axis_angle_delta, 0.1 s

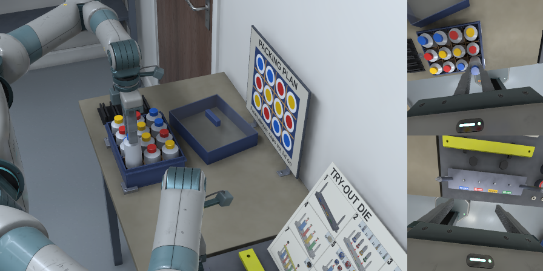R 417 -315 216, 0 0 -100, 0 -100 0, 128. L 419 220 173, 0 0 -100, 5 -100 0, 25. Base. Camera 210 -1056 1228, 24 73 -64, 95 -30 1

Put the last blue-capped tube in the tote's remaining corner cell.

right position: 0.0 0.0 0.0
left position: 0.0 0.0 -4.5; rotation: -0.11 -0.99 -0.02 0.2; gripper: 2.1
base: 0.0 0.0 0.0
